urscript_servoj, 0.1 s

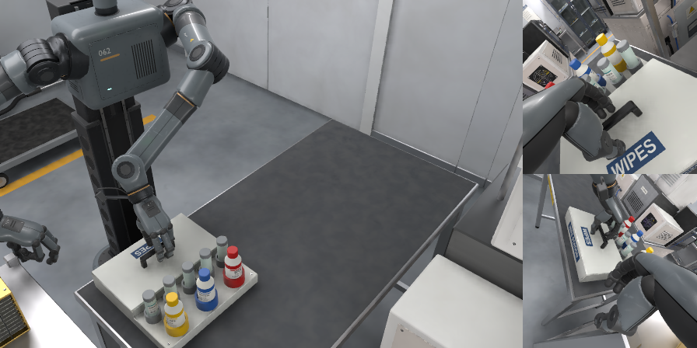R joints -23 68 24 111 99 -71 -50, 421 -465 167, 1 -1 -100, 64 77 -1, 45, tips 17 16 123, 26 77 124, 6 78 124, -13 40 67. L joints 94 1 -110 80 52 -64 119, 520 -213 89, 4 -1 -100, -100 1 -4, 47, tips 16 -15 124, 26 -79 125, 6 -79 125, -13 -40 67. Torso joints 729. Base. Camera 1349 -598 1039, -58 52 -63, 67 74 0
servoj([-0.4065, 1.1825, 0.4174, 1.9294, 1.7243, -1.2473, -0.8668]) # right
rq_move(137) # right
set_thumb([0.017, 0.016, 0.123]) # right
set_index([0.026, 0.077, 0.124]) # right
set_middle([0.006, 0.078, 0.124]) # right
set_ring([-0.013, 0.040, 0.067]) # right
servoj([1.6384, 0.0169, -1.9232, 1.3949, 0.9022, -1.1169, 2.0738]) # left
rq_move(129) # left
set_thumb([0.016, -0.015, 0.124]) # left
set_index([0.026, -0.079, 0.125]) # left
set_middle([0.006, -0.079, 0.125]) # left
set_ring([-0.013, -0.040, 0.067]) # left
set_torso([0.729])
set_base([0.000, 0.000, 0.0000])

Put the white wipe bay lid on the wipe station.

servoj([-0.4078, 1.1827, 0.4198, 1.9320, 1.7241, -1.2482, -0.8647]) # right
set_index([0.027, 0.077, 0.124]) # right
servoj([1.6919, 0.1002, -1.8761, 1.5157, 0.9225, -1.1619, 2.0709]) # left
rq_move(126) # left
set_thumb([0.017, -0.014, 0.124]) # left
set_base([0.000, 0.000, -0.0001])
